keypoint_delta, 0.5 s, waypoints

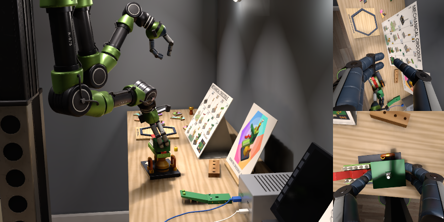R -28 513 1686, 34 94 7, 25 -2 -97, 63, tips 0 -40 145, 12 40 147, -12 39 147. L -12 206 2022, 32 91 26, 94 -27 -19, 20, tips 0 19 146, 12 -18 146, -12 -17 147. Base. Camera 650, 0 23 97, 100 1 0

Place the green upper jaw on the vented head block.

R500500500496501514503500486t500493500i500507500m500507500 L499500499497500502506498500t500500500i500499500m500500500 B500500500
